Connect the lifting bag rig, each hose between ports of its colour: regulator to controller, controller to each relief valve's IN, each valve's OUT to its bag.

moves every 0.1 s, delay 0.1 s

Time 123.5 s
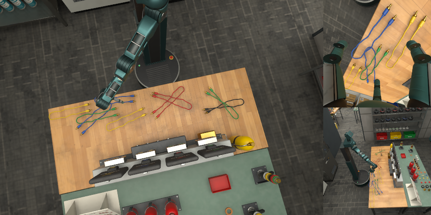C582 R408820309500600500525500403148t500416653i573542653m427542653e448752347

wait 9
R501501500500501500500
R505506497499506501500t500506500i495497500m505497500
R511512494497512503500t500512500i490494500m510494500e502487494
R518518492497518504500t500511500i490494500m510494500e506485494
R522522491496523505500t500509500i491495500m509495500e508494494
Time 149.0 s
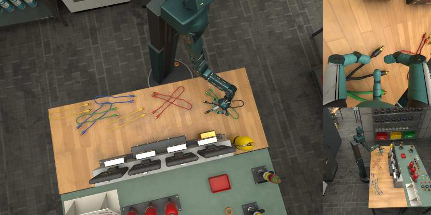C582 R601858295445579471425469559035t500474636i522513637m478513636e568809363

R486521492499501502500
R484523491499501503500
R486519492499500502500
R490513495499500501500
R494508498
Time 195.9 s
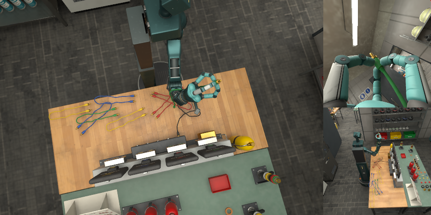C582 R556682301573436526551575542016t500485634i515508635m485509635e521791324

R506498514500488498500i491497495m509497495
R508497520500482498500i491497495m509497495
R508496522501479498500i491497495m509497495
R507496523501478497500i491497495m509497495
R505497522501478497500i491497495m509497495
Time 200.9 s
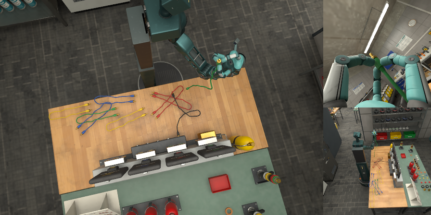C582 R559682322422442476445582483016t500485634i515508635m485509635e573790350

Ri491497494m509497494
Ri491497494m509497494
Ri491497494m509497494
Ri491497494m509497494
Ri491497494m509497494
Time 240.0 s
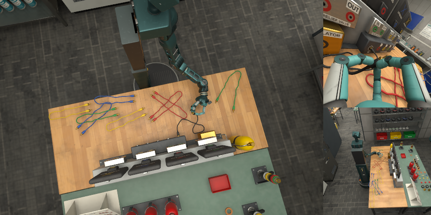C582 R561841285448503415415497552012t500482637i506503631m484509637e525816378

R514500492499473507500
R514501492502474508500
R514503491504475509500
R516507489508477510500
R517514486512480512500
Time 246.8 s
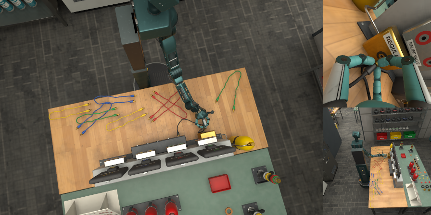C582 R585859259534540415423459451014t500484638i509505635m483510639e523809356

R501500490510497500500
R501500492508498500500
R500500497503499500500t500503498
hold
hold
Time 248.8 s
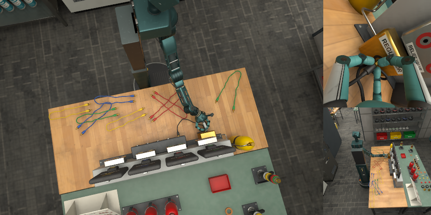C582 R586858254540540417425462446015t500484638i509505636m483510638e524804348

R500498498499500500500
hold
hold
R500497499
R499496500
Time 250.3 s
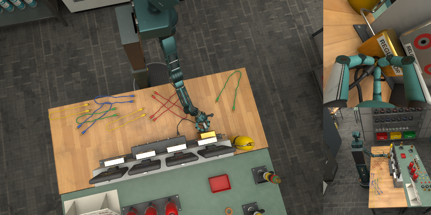C582 R586857253540540418426462445015t500484638i509505636m483510639e524804347

hold
hold
R500500499t500503498i501501501
R500503501t500497499i506503501m499501499
R500504501t500491500i511506502m493504500
R500503501t500490501i511506502m492505501
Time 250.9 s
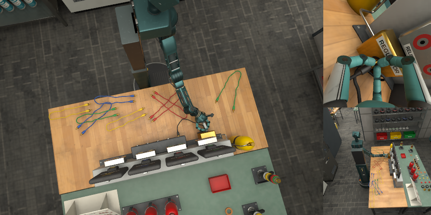C582 R586857253541539417426462445009t500486636i510506635m488507636e524804347

R500501501t500492500i510506501m492505501
R499500503t500497500i508505501m494504501
R499502508498505501500i507504501m495503501
R498504515495511503500i502501501
R497504520494513504500i499499500
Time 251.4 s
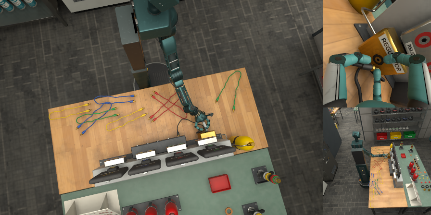C582 R585858255538538416424460448033t500476636i523513636m478512636e524806350

R497503520494513504500
R498501512496508502500i498499500m500500501
hold
R500500499m501499500
R500501499500500500500m502499500
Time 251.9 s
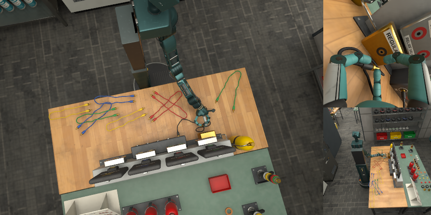C582 R584859262521533408419453465034t500476637i521512637m477513637e523812362

Rm502499500
Rm502499500
Rm502499500
R500500500
hold
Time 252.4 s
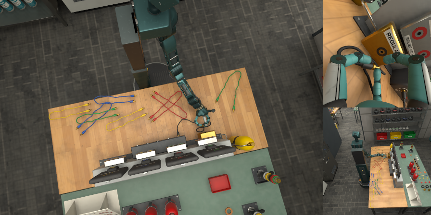C582 R584860262521533408419453465032t500476637i521512637m479512637e524812362

hold
R503502506
R506504512500499500500
R507505520500497500500
R507504525500496500500
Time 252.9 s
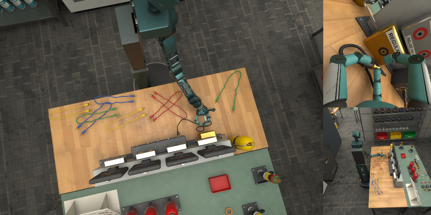C582 R585860264521533408419453464031t500476637i521512637m480512637e523813363

R505502528500496500500
R505501528499496500500
R504501528499496500500m499500500
R504500528500496500500
R504500528500497500500
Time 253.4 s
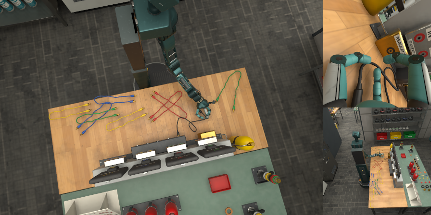C582 R588862279528532410422453459031t500476637i521512637m480512637e519817374

R504501527500497500500
R503501522500497500500
R502500516500498500500
R501501509
R501500502500499499500
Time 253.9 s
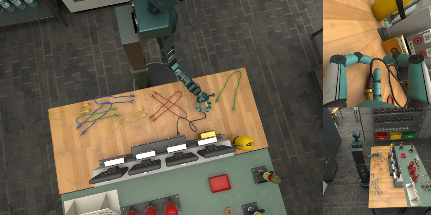C582 R590862292533533411425453455031t500476637i521512637m479512637e514819382

hold
R500500500500500500500
Rm500500499
hold
R500498500t500498500i501501500m498501500
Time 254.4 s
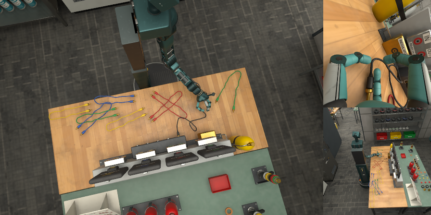C582 R590862293534533412425453454031t500476637i521512637m479512637e513819383

R500486500m498501500
R499474499499501497500
R498473497497505489500
R496477495495510480500
R492482494494513477500
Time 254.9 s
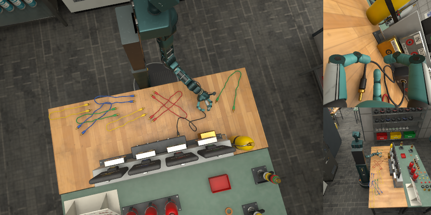C582 R589853292533529410420458457035t500474637i522513637m478513636e512819384

R487487493495516478500
R484489493496518479500
R483489493497519480500
R483492493499521482500
R484494494500523484500
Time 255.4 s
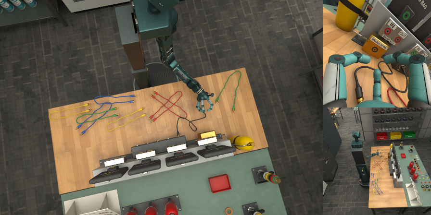C582 R582845288512512401401493487035t500474637i522513637m478513636e511820386

R485497496503524486500
R486498497505524487500
R486500499507525489500
R487500500509525490500
R488499502510525491500
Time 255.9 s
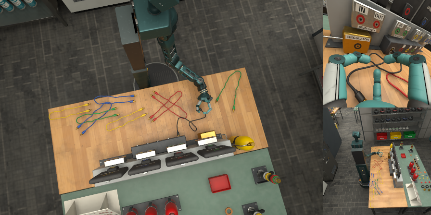C582 R573844286472520406407518532035t500474637i522513637m478513636e520818382

R488498503511525492500
R487497503511524492500
R485496503511524491500
R484495502512524491500
R483494501512524491500
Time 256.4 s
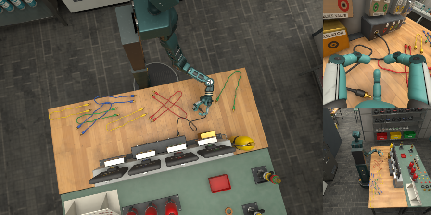C582 R564843288440544434434520573035t500474637i522513637m478513636e532813375

R482494500511524491500
R482494499511524491500
R482495499512524491500
R481496499512524491500
R481496499511524491500
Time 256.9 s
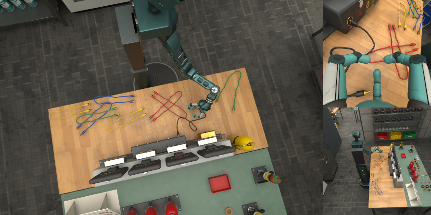C582 R554841290429566477476508597035t500474637i522513637m478513636e541805362

R482495499512523491500
R483494499513523491500
R484494500512522491500
R487494501510518493500
R491495501507513495500
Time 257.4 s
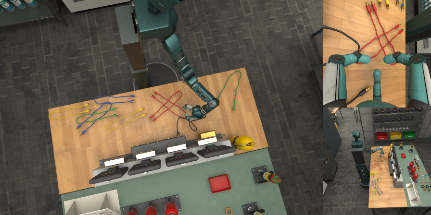C582 R545839291441577523519486597035t500474637i522513637m478513636e541795346

R496497501504507498500
hold
hold
hold
B501500500
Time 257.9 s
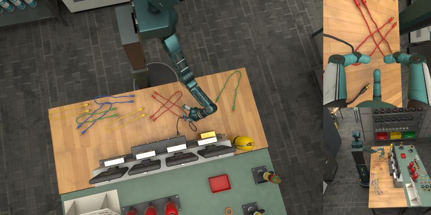C582 R543838291448578536531478593035t500474637i522513637m478513636e541792341

B507500500
B520500500
B534500500
B546500500
B554500500
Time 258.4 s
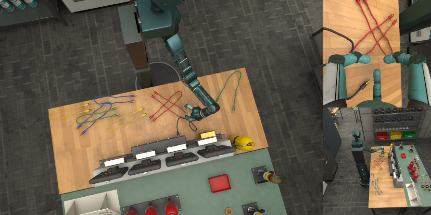C582 R550838293448578536530478593035t500474637i522513637m478513636e548792343

B559500500
B561500500
B559500500
B552500500
B543500500
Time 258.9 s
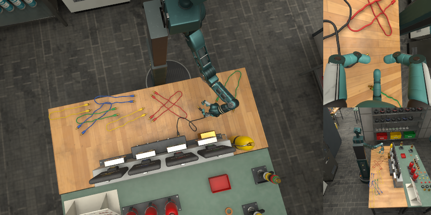C582 R582838299448578535530478593035t500474637i522513637m478513636e579792349

B531500500
B517500500
hold
hold
hold
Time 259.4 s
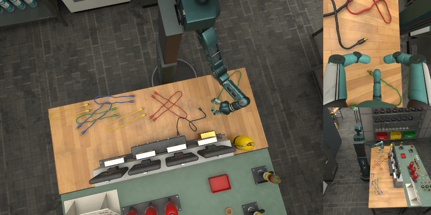C582 R597838303447577535530478593035t500474637i522513637m478513636e593792352

R500500500
hold
hold
hold
hold
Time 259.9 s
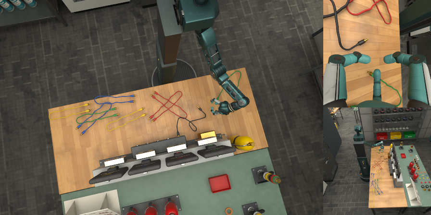C582 R596838302448578535530478593035t500474637i522513637m478513636e593792352

hold
hold
R501502500
R500508500e500508500
R500516500e500517500
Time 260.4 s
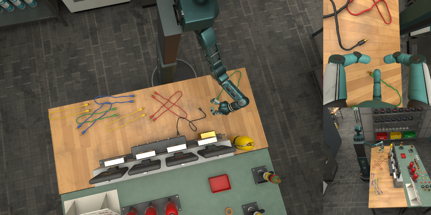C582 R596838302448578535530478593035t500474637i522513637m478513636e593792352

R499522500e500522500
R500524500e500521500
R500523500e500520500
R501516500e500520500
R500508500e500514500
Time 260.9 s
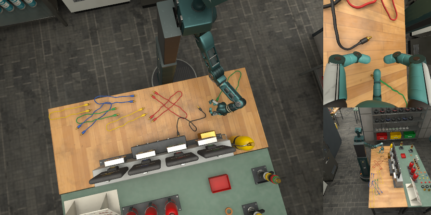C582 R595850302448577535530478593035t500474637i522513637m478513636e593802352

hold
hold
R500500501
hold
R500500500
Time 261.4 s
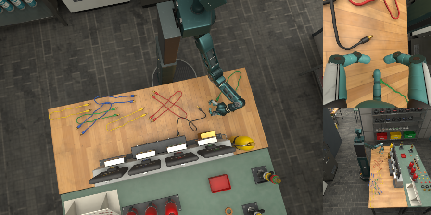C582 R595852302448578535530478593035t500474637i522513637m478513636e593806352

R492502498501502499500
R483505496503504498500
R478511488503505496500
R477516477503505495500
R481516477503503495500
